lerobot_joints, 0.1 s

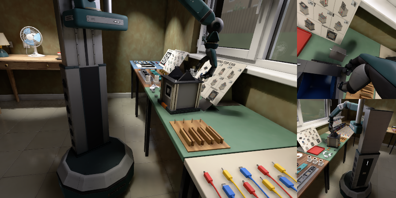R joints -38 77 52 51 1, 528 387 928, -48 -36 -80, 64 48 -60, 30, tips 15 23 125, 23 68 125, 6 69 125. Torso joints 829. Base. Camera 959 -397 1095, -67 64 -36, 67 74 5
{"j1.pos": -38.1, "j2.pos": 76.7, "j3.pos": 51.9, "j4.pos": 51.0, "j5.pos": 1.4, "grip.pos": 32, "thumb_x.pos": 15.1, "thumb_y.pos": 23.3, "thumb_z.pos": 124.6, "index_x.pos": 23.1, "index_y.pos": 68.2, "index_z.pos": 125.1, "middle_x.pos": 5.6, "middle_y.pos": 68.9, "middle_z.pos": 124.5, "t1.pos": 829.2, "forward.pos": 0.0, "left.pos": 0.0, "turn_left.pos": 0.0}

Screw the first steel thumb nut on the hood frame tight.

{"j1.pos": -37.4, "j2.pos": 75.8, "j3.pos": 55.0, "j4.pos": 49.5, "j5.pos": 30.7, "grip.pos": 42, "thumb_x.pos": 15.1, "thumb_y.pos": 22.6, "thumb_z.pos": 124.5, "index_x.pos": 25.1, "index_y.pos": 77.8, "index_z.pos": 126.1, "middle_x.pos": 6.6, "middle_y.pos": 78.9, "middle_z.pos": 127.5, "t1.pos": 828.8, "forward.pos": 0.0, "left.pos": 0.0, "turn_left.pos": 0.0}
